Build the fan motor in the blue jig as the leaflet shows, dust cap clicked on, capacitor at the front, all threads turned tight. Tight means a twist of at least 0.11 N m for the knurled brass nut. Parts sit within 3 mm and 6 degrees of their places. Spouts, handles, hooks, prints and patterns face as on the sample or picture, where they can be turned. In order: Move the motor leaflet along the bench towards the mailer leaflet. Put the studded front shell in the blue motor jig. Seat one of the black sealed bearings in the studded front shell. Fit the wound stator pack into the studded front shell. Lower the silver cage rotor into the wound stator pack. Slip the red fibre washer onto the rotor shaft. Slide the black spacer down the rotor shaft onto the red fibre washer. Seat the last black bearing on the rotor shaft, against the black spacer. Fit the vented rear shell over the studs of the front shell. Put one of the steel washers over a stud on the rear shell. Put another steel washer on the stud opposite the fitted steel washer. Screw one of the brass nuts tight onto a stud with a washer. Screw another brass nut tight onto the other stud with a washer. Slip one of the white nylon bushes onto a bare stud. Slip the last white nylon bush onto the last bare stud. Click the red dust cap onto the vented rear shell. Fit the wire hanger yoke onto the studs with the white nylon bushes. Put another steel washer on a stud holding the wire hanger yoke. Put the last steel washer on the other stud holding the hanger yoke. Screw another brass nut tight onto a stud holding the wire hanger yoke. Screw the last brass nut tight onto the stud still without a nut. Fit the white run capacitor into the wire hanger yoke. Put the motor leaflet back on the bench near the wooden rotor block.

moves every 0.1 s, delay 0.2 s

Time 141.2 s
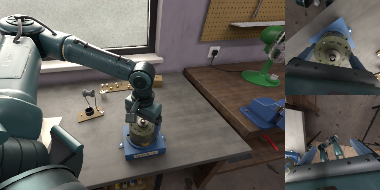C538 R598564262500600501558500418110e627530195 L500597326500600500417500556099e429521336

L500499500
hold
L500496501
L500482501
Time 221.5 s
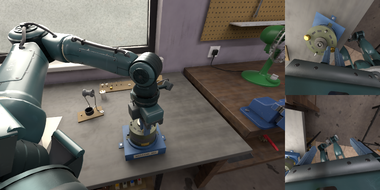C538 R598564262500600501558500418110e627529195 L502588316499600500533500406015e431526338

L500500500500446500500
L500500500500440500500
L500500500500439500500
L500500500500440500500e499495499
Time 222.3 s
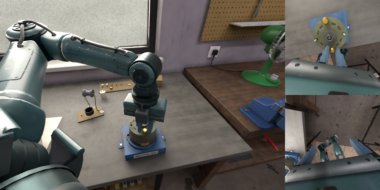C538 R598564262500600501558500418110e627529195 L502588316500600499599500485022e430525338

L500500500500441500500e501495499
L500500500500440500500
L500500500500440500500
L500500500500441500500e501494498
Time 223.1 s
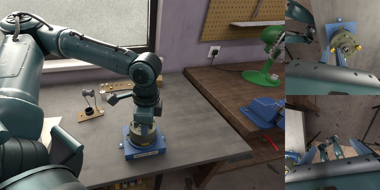C538 R598564262500600501558500418110e627529195 L502588316500600500501500600022e431520336

L500499500500439500500
L500500500500441500500e501493498
L500500500500440500500
L500500500500440500500
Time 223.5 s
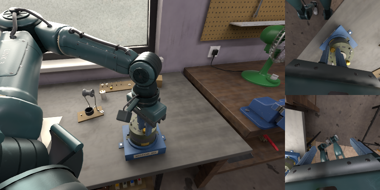C538 R598564262500600501558500418110e627529195 L502587316500600499425500566022e431518336

L500500500500439500500e501493498
L500500500500440500500
L500500500500441500500
L500500500500448500479e501495498
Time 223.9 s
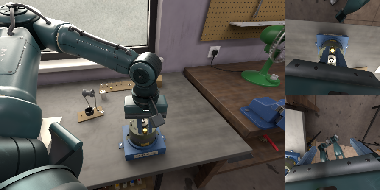C538 R598564262500600501558500418110e627529195 L501588316500600499401500485022e431515335

L500500500500488500500
L500500500500531500500e499503501
L500500500500554500500
L500500500500560500500e499505502
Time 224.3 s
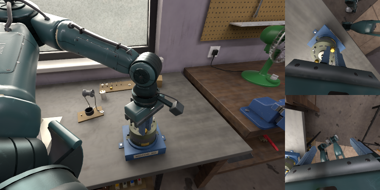C538 R598564262500600501558500418110e627529195 L502588316500600500426499433015e432514334

L500500500500560500500
L500500500500559500500
L500500500500560500500e500505501
L500500500500560500500
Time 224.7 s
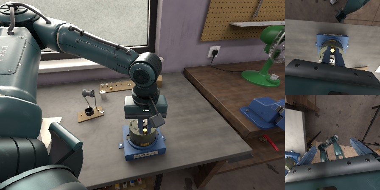C538 R598564262500600501558500418110e627529195 L502588316500600500400500507014e431516335

L500500500500560500500
L500500500500560500500e499506502
L500500500500559500500
L500500500500560500500
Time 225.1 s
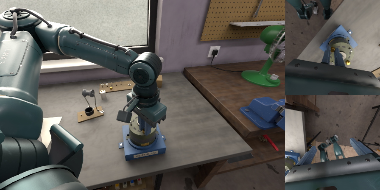C538 R598564262500600501558500418110e627529195 L502588316500600500441500580014e431519336

L500500500500560500500e499504501
L500500500500560500500
L499500500500560500500
L499500500500559500500e500504501
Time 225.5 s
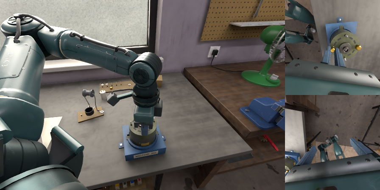C538 R598564262500600501558500418110e627529195 L502588316500600499522501598014e431521337

L500500500500559500500
L500500501500560500500
L500500501500561500500e500504501
L500500501501559500500
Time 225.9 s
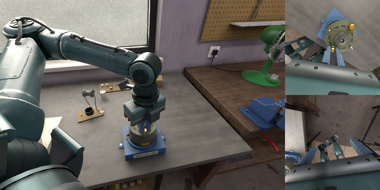C538 R598564262500600501558500418110e627529195 L502588316500600499588501548014e430523337

L500500501501560500500
L500500501500560500500e500503501
L500500501500560500500
L500500501500559500500
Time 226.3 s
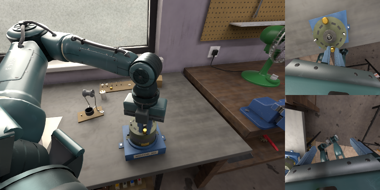C538 R598564262500600501558500418110e627529195 L501588316499600499593500464014e430525338

L500500501500560500500e500502500
L500500500500556500500
L500500500500536499500
L500500500500515499500
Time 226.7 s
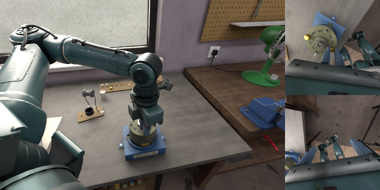C538 R598564262500600501558500418110e627529195 L501588316499600499534500406014e431527338

hold
hold
L500500500500476500510
L500500500500452500507e501495499
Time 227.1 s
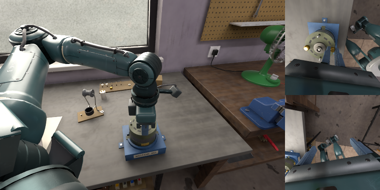C538 R598564262500600501558500418110e627529195 L501588316500600500502500400014e430527338

L500500500500440500500
L500500500500440500500
L500500500500441500500e501495499
L500500500500440500500
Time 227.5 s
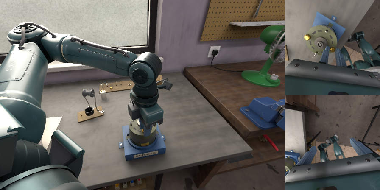C538 R598564262500600501558500418110e627529195 L501588316500600500554500416021e430526338

L500500500500441500500
L500500500499441500500e501494498
L500500500499440500500
L500500500500439500500
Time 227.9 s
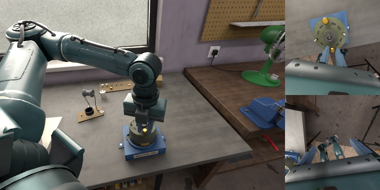C538 R598564262500600501558500418110e627529195 L501588316500600500599500485021e430525338

L500500500500440500500
L500500500500441500500e500495499
L500500500500441500500
L500500500500441500500e501493498
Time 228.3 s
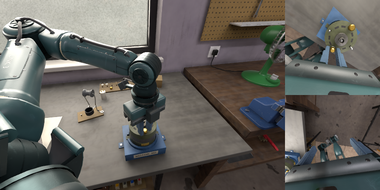C538 R598564262500600501558500418110e627529195 L501588316500600499575500566021e430523337

L500500500499440500500
L500499500499440500500
L500500500500440500500e501493498
L500500500500441500500
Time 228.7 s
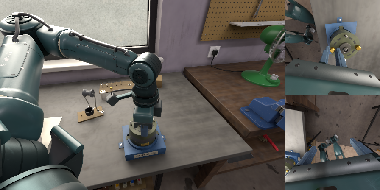C538 R598564262500600501558500418110e627529195 L501588316500600499501501600021e430520336

L500500500500440500500
L500500500500440500500e501493498
L500500500500440500500
L501500500500441500500
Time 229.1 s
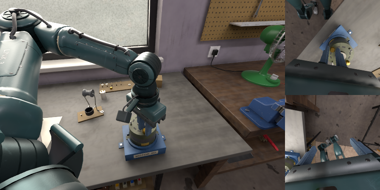C538 R598564262500600501558500418110e627529195 L501588316500600500424500566021e430518336

L500500500499440500500e501493498
L500500500500440500500
L500500500500439500500
L500500500500449500479e500494498
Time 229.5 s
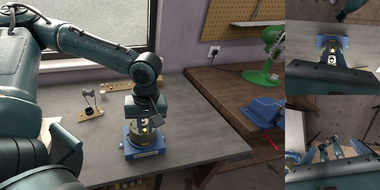C538 R598564262500600501558500418110e627529195 L502588316500600500401500486021e431515335

L500500500500488500500
L500500500500532500500
L500500500500555500500e498506502
L500500500500560500500
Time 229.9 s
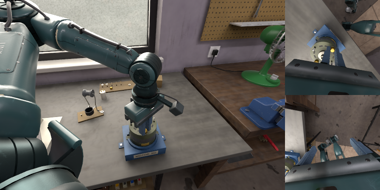C538 R598564262500600501558500418110e627529195 L502588316499600500426499432014e432513334

L500500500500559500500
L500500500500560500500e498506502
L500500500500560500500
L500500500500559500500
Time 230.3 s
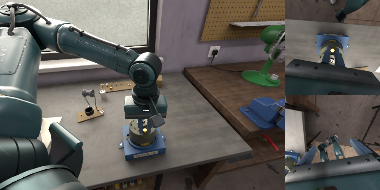C538 R598564262500600501558500418110e627529195 L502588316500600500400500507014e431516335

L500500500500560500500e499506502
L500500500500560500500
L500500500500559500500e499504501
L499500500500560500500
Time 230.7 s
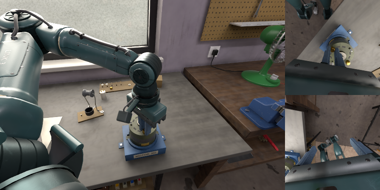C538 R598564262500600501558500418110e627529195 L502588316500600500441500581014e431519336

L499500500500560500500
L499500500500559500500e499504501
L500500500500559500500
L500500500500559500500
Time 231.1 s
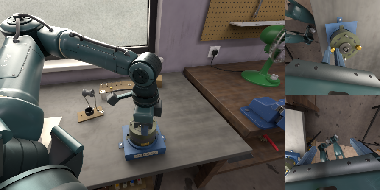C538 R598564262500600501558500418110e627529195 L502588316500600499522501597014e430522337

L500500500500560500500e501503501
L500499501501560500500
L500499501501559500500
L500499501500559500500e500503501
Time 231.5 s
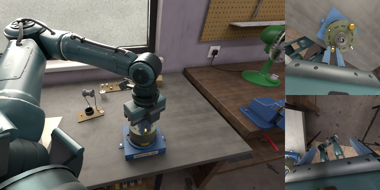C538 R598564262500600501558500418110e627529195 L502588315500600499588501547014e430523337

L500499501500560500500
L500499501501560500500
L500500501501560500500e498503501
L500499501500560500500
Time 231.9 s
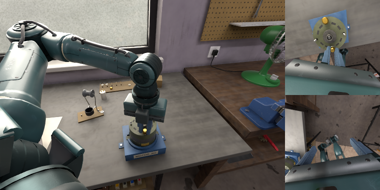C538 R598564262500600501558500418110e627529195 L502588316499600499593500464014e430525338

L500499500500560500500
L500499500500552500510e499503501
L500499500500512500507
L500499500500468500500
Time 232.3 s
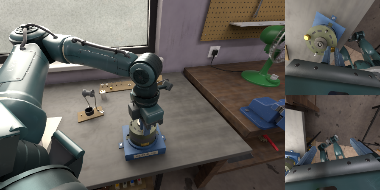C538 R598564262500600501558500418110e627529195 L501588316499600500534500406014e430527338

L500500500500445500500e499495499
L500501500500441500500
L500500500500440500500
L500500500500440500500e500495499
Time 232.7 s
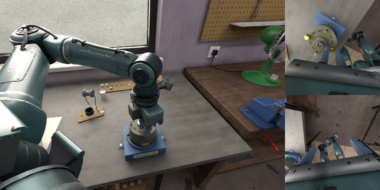C538 R598564262500600501558500418110e627529195 L501588316499600500553500415021e430527338

L500500500500441500500
L500500499500440500500e501493498
L500500499500440500500
L500500500500440500500
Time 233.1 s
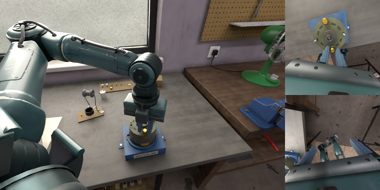C538 R598564262500600501558500418110e627529195 L502588316499600499599500485021e430525338

L500500500500440500500e500495499
L500500501500439500500
L500500500500440500500
L500500500500440500500e501494498
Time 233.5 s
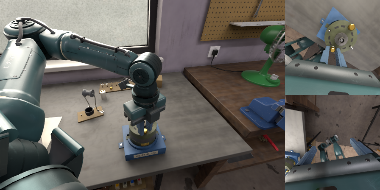C538 R598564262500600501558500418110e627529195 L502588316500600499576501565021e430523337

L500500500500441500500
L500500500500440500500
L500500500500441500500e500495499
L500500500500440500500
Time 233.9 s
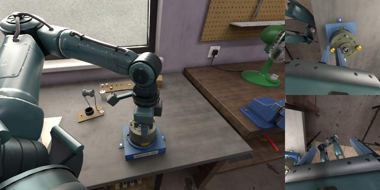C538 R598564262500600501558500418110e627529195 L502588316500600500500500600021e431520337

L500500500500440500500e500492498
L500500500500441500500
L500499500500441499500
L500500500500440499500e500494497
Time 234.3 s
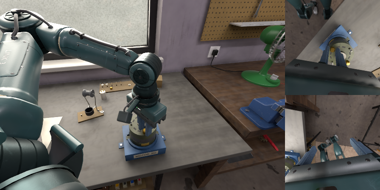C538 R598564262500600501558500418110e627529195 L501588316500600500424500565021e431518336

L500500500500441500500
L500500500500440500500
L500500500500440500500e501492498
L500500500500444500500
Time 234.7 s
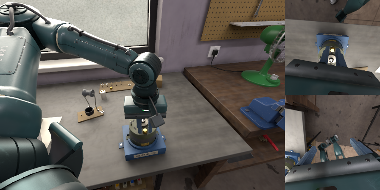C538 R598564262500600501558500418110e627529195 L501588316500600500401500485021e431515335

L500500500500464500500
L500500500500486500500
hold
hold
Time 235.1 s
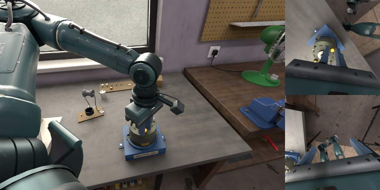C538 R598564262500600501558500418110e627529195 L502588316499600500436500423021e432513334

L500500500500524500479
L500500500500548500500e499504501
L500500500500559500500
L500500500500560500500
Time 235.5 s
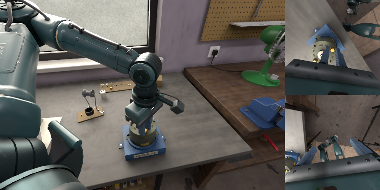C538 R598564262500600501558500418110e627529195 L501588316500600500429500430016e432514335

L500500500500559500500e498507502
L500500500500560500500
L500500500500560500500e500504501
L500500500500560500500
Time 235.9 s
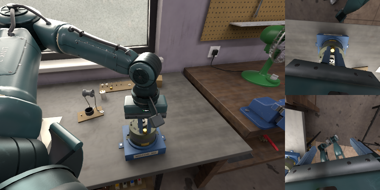C538 R598564262500600501558500418110e627529195 L502588316500600500400500507014e431516335

L500500500500559500500
L500500500500560500500e499506502
L499500500500560500500
L499500500500560500500
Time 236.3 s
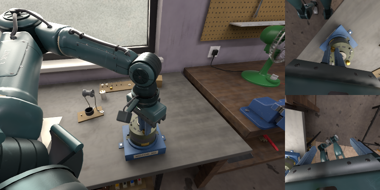C538 R598564262500600501558500418110e627529195 L502588316500600499440501580014e430519336

L499500500500560500500e499505501
L499500500500560500500
L499500500500560500500
L499500500501560500500e501504501
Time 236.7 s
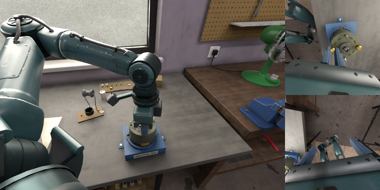C538 R598564262500600501558500418110e627529195 L502588316500600499522501598014e430522337

L499500501501559500500
L499500501501559500500e501501500
L500500501500559500500
L500500501501561500500
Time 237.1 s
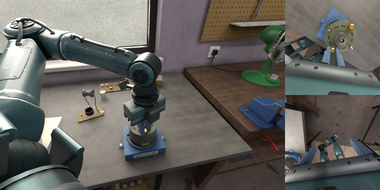C538 R598564262500600501558500418110e627529195 L502588316500600499588501547014e430524337

L500500501501561500500e501503501
L500500501501559500500
L500500501500559500500
L500500501500560500500e499504501
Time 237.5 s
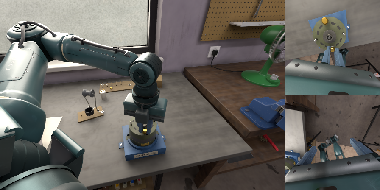C538 R598564262500600501558500418110e627529195 L502588316500600499593500464014e430525338

L500500501500560500500
L500500501500552500510
L500500501500511500507e500499500
L500500500500468500500
